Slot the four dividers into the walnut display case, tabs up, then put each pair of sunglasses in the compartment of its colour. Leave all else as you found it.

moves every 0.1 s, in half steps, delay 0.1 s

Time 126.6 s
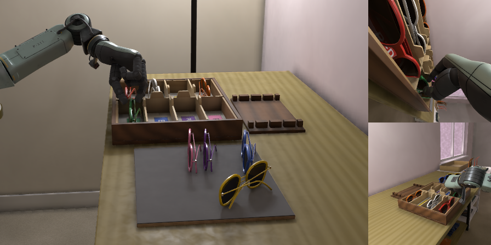C520 R463596565514568428598482502006t519538649i521574650m508552586r487549578e357582555

R503464497m500500503
R519454479
R539452458
R557466436501502498500
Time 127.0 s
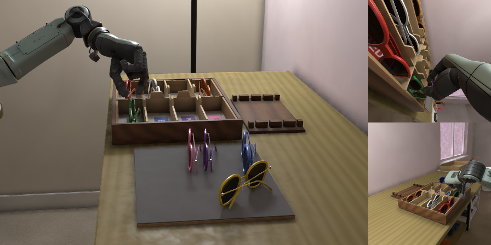C520 R465589563514568428598482502006t519538649i521574650m508553589r487549579e359582556

R567488425501504498500
R572498422
R572500422499502497500
R572500421499502497500
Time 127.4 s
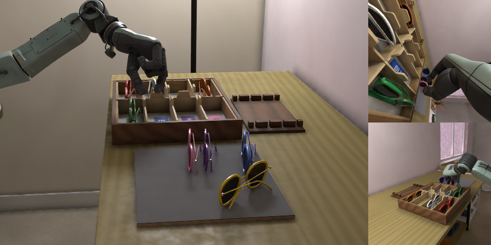C520 R480584545512569428598482500006t519538649i521574650m508553589r487549579e369581560

R572500421499502497500
R572500421
R572500421499502497500
R572500422
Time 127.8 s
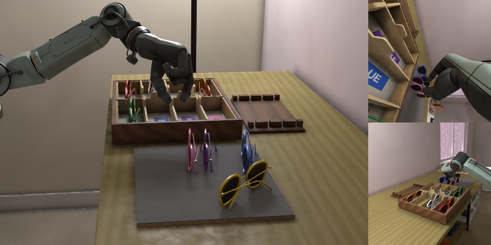C520 R496584527511568428598482498006t519538649i521574650m508553589r487549579e382579559

R574500423
R572500422499502497500
R572498421
R572500422501502498500
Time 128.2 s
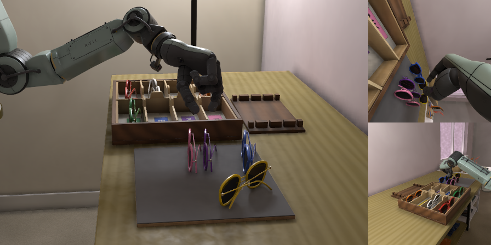C520 R512584510510568427598481495006t519538649i521574650m508553589r487549579e397575554

R572502422
R568510428
R558518439499500497500
R535528463
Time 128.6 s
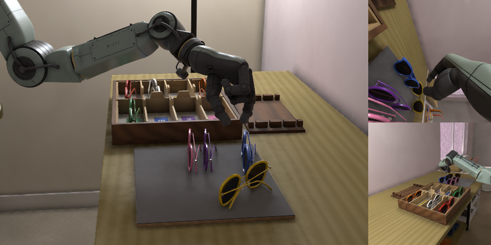C520 R526585495509568427598481494006t519538649i521574650m508553589r487549579e408569549

R515532486501500498500
R503524499
hold
hold
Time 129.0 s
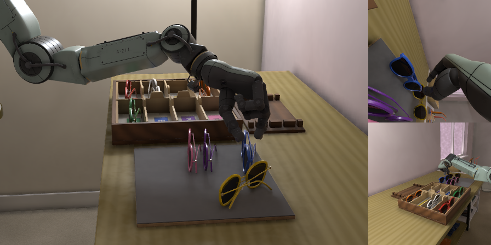C520 R531590490509568427598480494006t519538649i521574650m508553589r487549579e411567547

hold
R500512500498498499500t500503500i500496500
R499524497498496499500t500505500i500494500
R499526497t500505500i500494500
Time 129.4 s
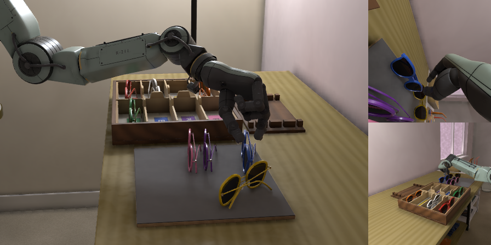C520 R531591490510567427598479495005t520538649i521574651m508553589r487549579e411567547

R500520500t500505500i501494500
R500512500t500504500i501494500
Rt500504500i501494500
Rt500505500
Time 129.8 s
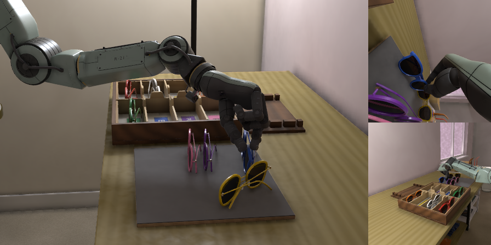C520 R531596489511567427598479496000t520545649i522566651m508553589r487549579e410568547

Rt500502499i500495498
Rt501507497i501493497m500500498r500500498
R500498500t502511496i502491497m500500496r500500496
R500490500t502513496
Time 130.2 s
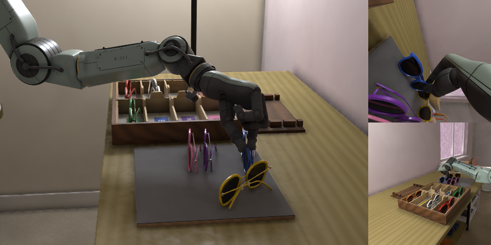C520 R531596489511567427598479496000t519544649i523561650m508553588r487549578e410568547

R500474500t501512497i501494498m500500496r500500497
R500450500t501512496m500500496r500500497
R500434500m500500496r500500497
R500434500m500500496r500501497
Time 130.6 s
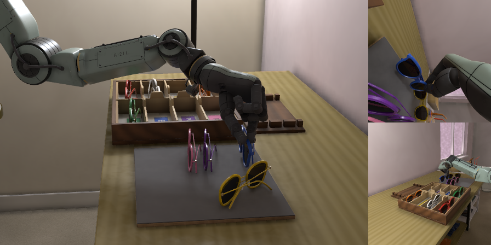C520 R531590489511567427598479496000t519544649i523561650m508553583r487549574e411567547

R500444500m500500496r500501497
R502466501
Rt502512496m500501497r500501497
hold
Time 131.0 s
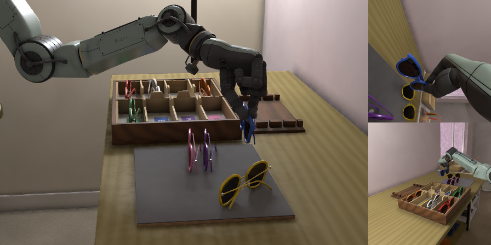C520 R531578489511567427598479496000t519544649i523560650m508553578r487550570e413566546

hold
R490490511r500501499
R477480526
R459482548500498500500
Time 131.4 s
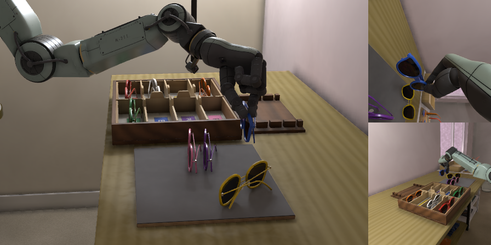C520 R529577491511567427598479496000t520544649i523560650m508554576r486551568e411567547

R442490567500496500500
R432496581500496500500
R428496584499496502500
R428498584499496502500
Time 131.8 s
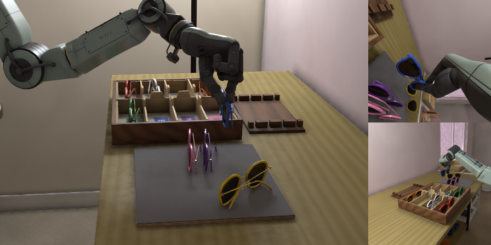C520 R518575504513567427598479499000t520544649i523560650m508554576r486551568e402573552

R428498584
R428498584499498502500
R428498584501496503500
R428498584502496501500
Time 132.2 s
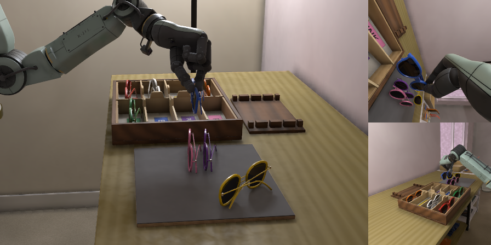C520 R503574523516567427598479502000t520544649i523560650m508554576r486551568e387578558

R429500582500498500500
R434510579499498502500i500495498m500500499
R441524571499498502500
R462546544
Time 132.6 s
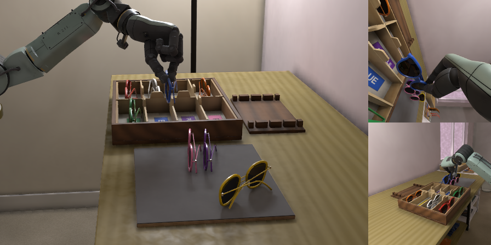C520 R487574541518567428598479505000t520544649i523560650m508554576r486551568e374581560

R484566518501500503500
R497574503
R502570501t503513496i501496498
R500552500
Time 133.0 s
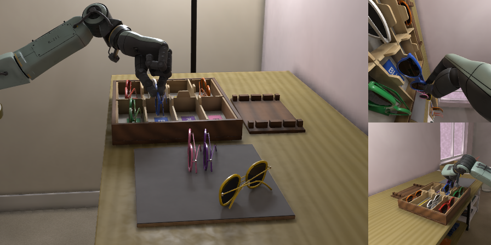C520 R482589547518567428598480505000t520544649i523560650m508554575r486551568e364582558

R499532502
R497516501
R500506500
hold
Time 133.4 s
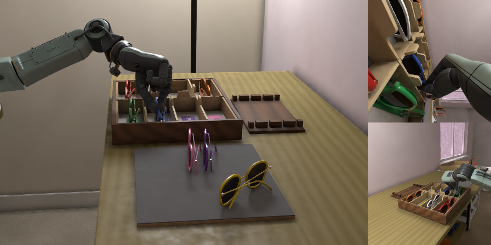C520 R482595547518567428598480505000t520544649i523561650m508554575r486551568e363582558

hold
Rt502510497i500497499
Rt501503499i500499500
Rt500499500i500501500
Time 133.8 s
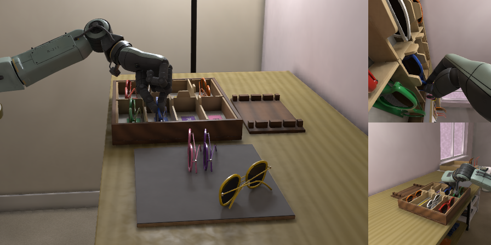C520 R482595547518567428598480505000t519544649i523561650m508554575r486551568e363582558

hold
Rt500499500i500501500
Rt501500500
Rt501498500i499505502
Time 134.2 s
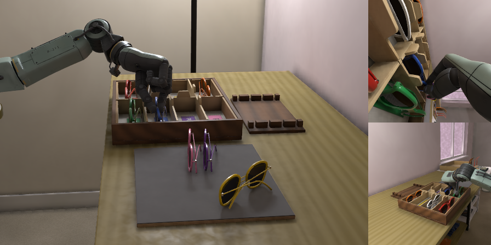C520 R482595547518567428598480505000t519541649i523560650m508554575r486551568e363582558

Rt501495500i498516503m500499504r500499503
Rt501491499i498517499m500499507r500498507
Rt500494499i499511499m500500507r500497508
Rt500498500i500503499m500500504r500499507
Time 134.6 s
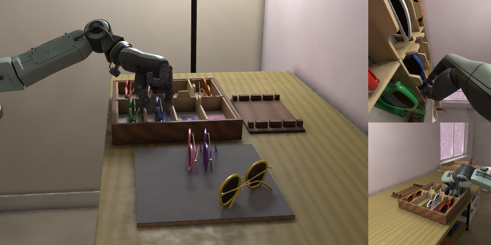C520 R482596547518567428598480505010t520534649i521574650m508553581r487550573e363582558

Rt500502500m500500503r500499505
Ri500498500m500500503r500500503
Rt500503500
R500496500t500503500m500500503r500500501
R500482500m500500503
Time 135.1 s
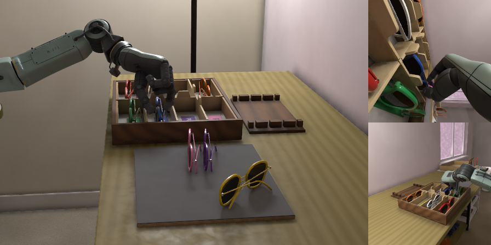C520 R482595547518567428598480505009t520536648i521575650m508553586r487548579e363582558

R501464496
R513452475500506500500m500500502
R523450449500512500500
R534470427500518500500
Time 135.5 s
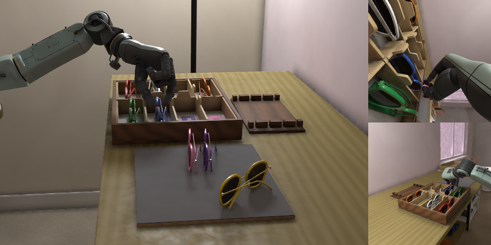C520 R483589545517567428598480504007t520538648i521575650m508553589r487548580e366581559

R541490412500522500500
R544498405498522499500
R544500403498524499500
R544500405498524499500
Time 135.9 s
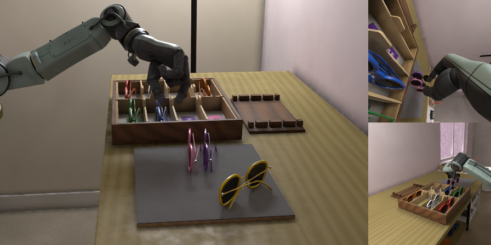C520 R491585526505567426597480489007t520538648i521575650m508553589r487548580e378580559

R546500405498522499500
R546500405499522497500
R544500405501522498500
R544500403500522500500
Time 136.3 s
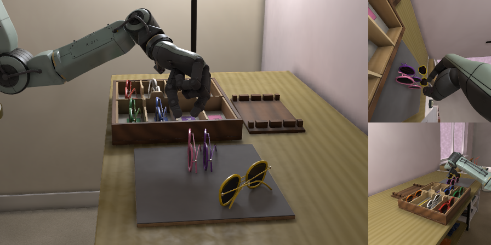C520 R500585505492567426594480471007t520538648i521575650m508553589r487548580e393576556

R544500403498522499500
R546502404498522499500
R546500405498522499500
R541500412499520497500
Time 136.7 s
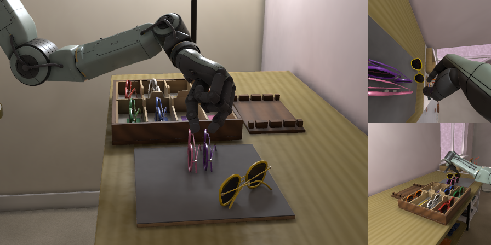C520 R509585483478567429587480455007t520538648i521575650m508553589r487548580e411568549

R537500418501518498500
R534504429501516498500
R527510442499514497500
R524516451498512499500
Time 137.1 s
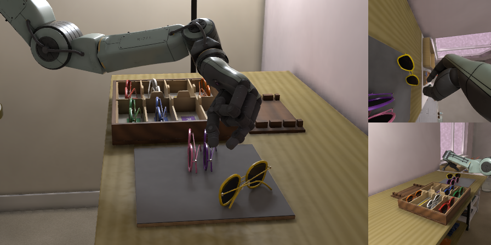C520 R518585463467567433578480441007t520538648i521575650m508553589r487548580e429552538

R519520462500508500500
R513528481
R504528495
hold
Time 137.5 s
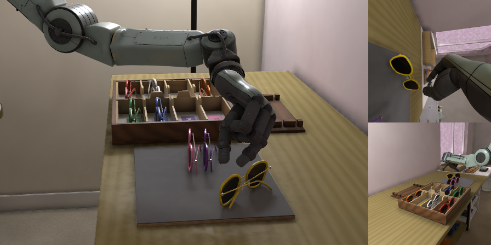C520 R521590457463567435575480437007t520538648i521575650m508553589r487548580e435545535

hold
R500500500
hold
R501508498500504500500t500502500i500496500
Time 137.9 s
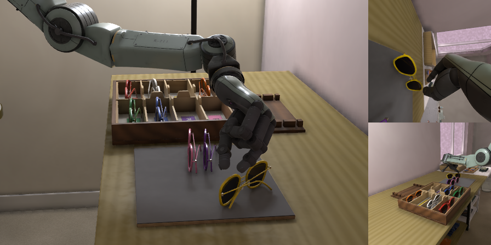C520 R521591457464567435575480437007t520538648i521575650m508553589r487548580e435546535

R502520494500508500500t499504500i500495500
R502524494500508500500i500495500
R501522498t500504500i501495500
R500516500t500504500i500495500
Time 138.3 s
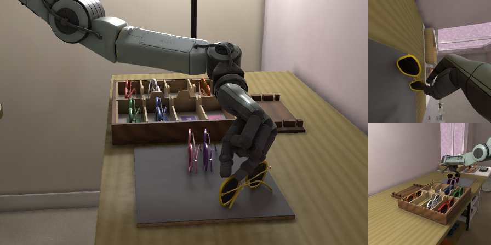C520 R521596456460567437572480434000t519542648i522569650m508553589r487548580e439539534

Rt500504500i500494500
Rt500504500i501495500
Rt500504500
Rt501502499i501496498
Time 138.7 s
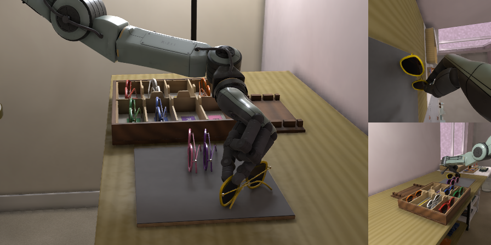C520 R521597456461567437572480434000t519545649i522565651m508553589r487548580e439539534

Rt501505498i501492497m500500498r500500498
R500494500t501509497i501489496m500499496r500500496
R500482500t501510497
R500464500m500500496r500500496
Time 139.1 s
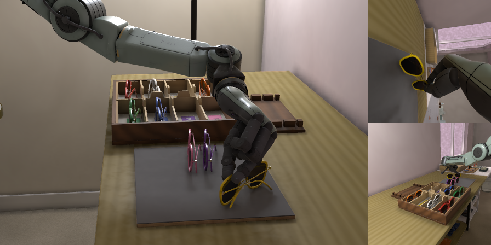C520 R521595456461567437572480434000t519545648i522563650m508552586r487548576e439540534

R500442500m500500496r500500497
R500432500m500500496r500500497
R498436499m500500496r500501497
R498456499
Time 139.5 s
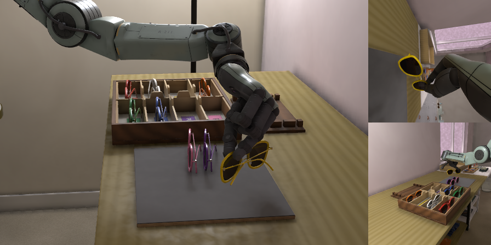C520 R521584456461567437572480434000t519545648i522563650m508552582r487548573e437543534

R500480500m500500496r500501497
hold
Rm500501497r500501497
hold
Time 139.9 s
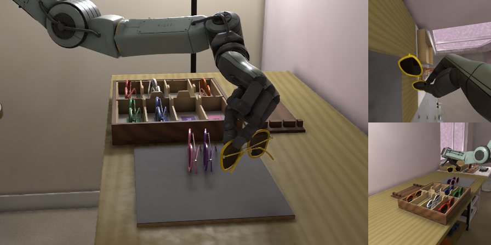C520 R521580456461567437572480434000t519545648i522563650m508552577r487550569e437543534

R498492508
R496482518500496500500m500501499r500502499
R491480539500492500500
R486486569500488500500
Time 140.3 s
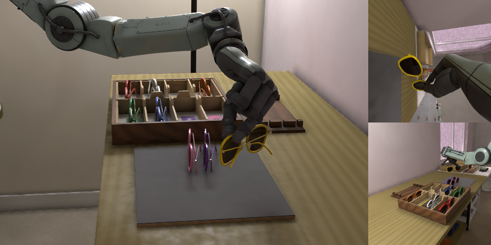C520 R520577460463567436574480436000t519545648i522563650m508554575r487552567e434547537

R483492591500486500500
R480498601500484500500
R477500604499482502500
R476500606499482502500
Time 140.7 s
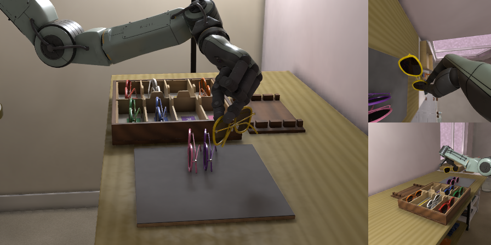C520 R517576478471567432581480445000t519545648i522563650m508554575r487552567e426557545

R478498606499484502500
R478498604499484502500
R478500604501482503500
R478500606501482503500
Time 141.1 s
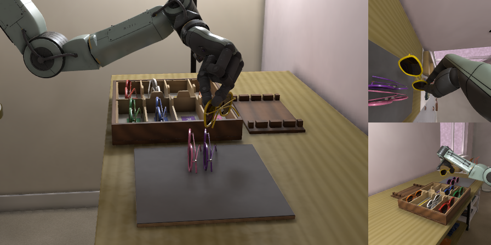C520 R512575502480567428588480457000t519545648i522563650m508554575r487552567e415566555

R478500604500484500500
R478500604500484500500
R480500607501482503500
R480498607501482503500
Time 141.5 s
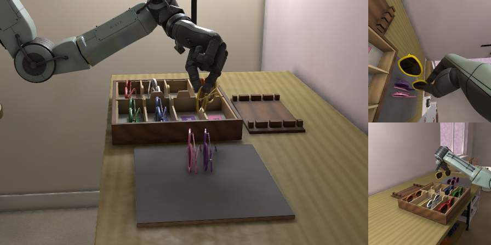C520 R507575528491567426594480471000t519545648i522563650m508554575r487552567e404572564

R478498604499482502500t502510497i501491497
R478500604499484502500
R478500604502484501500
R480500605502482501500
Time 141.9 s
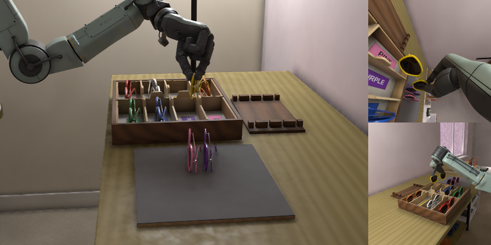C520 R503574548500566425597481483000t519546648i522563650m508554575r487552567e399573569

R480500605501482503500
R478500606501482503500
R478498606502482501500
R478498604502482501500
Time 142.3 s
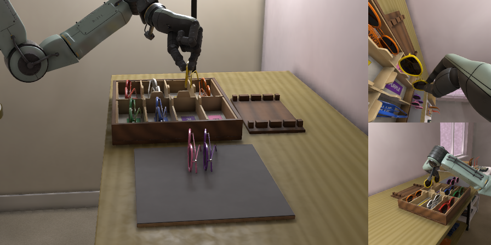C520 R499574571510567426598482497000t519546648i522563650m508554575r487552567e394574574

R480506599500484500500
R484524587500486500500
R489542566501488503500
R494558532
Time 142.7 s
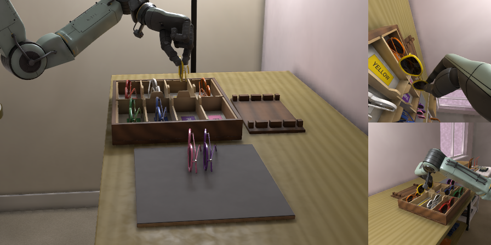C520 R495578592519566428598482509000t519546648i522563650m508554575r487552567e391574580

R498568508502498501500
R500570500
R500558500
R500542500
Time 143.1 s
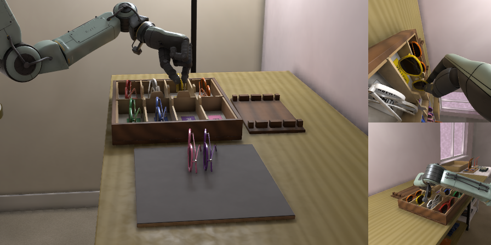C520 R495593594519567428598482510000t519546648i522563650m508554575r487552567e387576578

R500524500
R501508498
R501502498
hold
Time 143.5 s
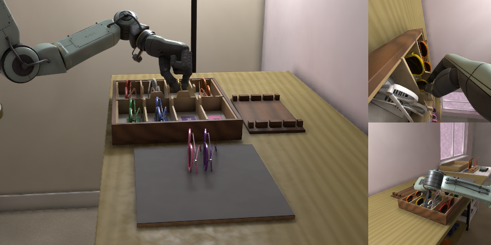C520 R495596594520567429598482510000t519546648i522563650m508554575r487552567e387576578

hold
Rt502506498i501495498
Rt500501500i500499500
Rt500499500i500501500
Rt500499500
R500500500t500499500i500501500
Rt501499500i500503500
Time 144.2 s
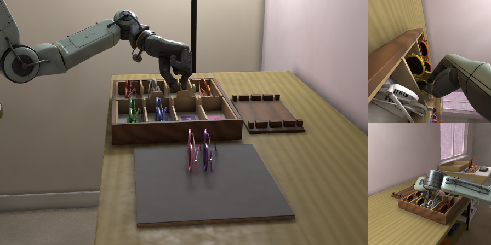C520 R495597594520567429598482510000t519544649i522562650m508554575r487552567e387576578

Rt501496500i499508500
Rt501491500i498516499m500499506r500498505
Rt501488500i498516498m500497509r500498506
Rt501487500i499507499m500499508r500499506
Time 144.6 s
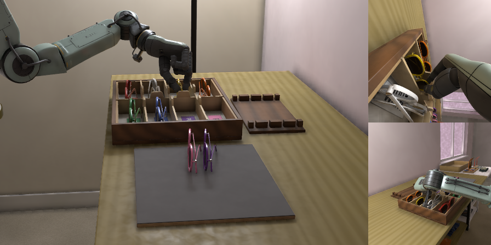C520 R495596594520567429598482510001t520543648i521573650m508553579r487551570e387576578

Rt500486501i499502501m500500503r500499506
Rt500486502m500500503r500499506
Rt500486502m500500503r500498505
Rt500486503
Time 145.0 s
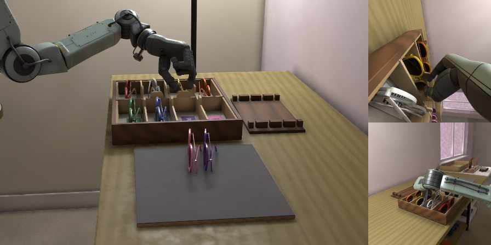C520 R495596595519567429598482510005t520539646i521576650m508552585r487549577e387576578

Rt500486503m500500503
Ri500499501
Rt500487502i500499500m500501502
Rt500487502i500499500
R494500494
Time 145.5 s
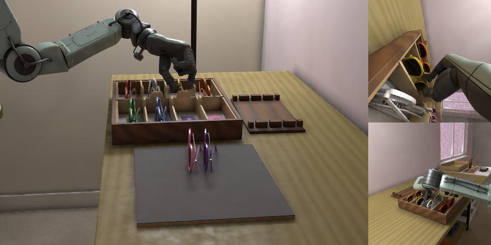C520 R495596595519567429598482510008t519536648i521575650m508553589r487548580e387575578

R494484494t500487502
R495462484t499487502
R497444465501500498500
R502448442501502498500t499495501
